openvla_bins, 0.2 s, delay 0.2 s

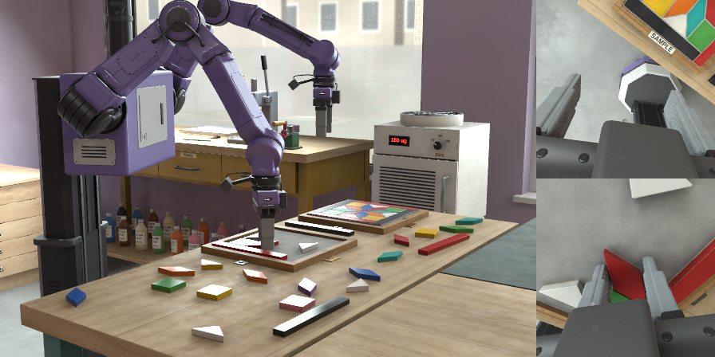R -4 142 1630, 1 98 18, 13 17 -98, 38. L 159 -137 2065, 1 99 17, -22 17 -96, 94. Base. Camera 445, -1 -99 -17

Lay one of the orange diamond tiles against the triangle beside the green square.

121 115 120 128 128 128 104 128 128 128 128 128 128 255 128 128 128
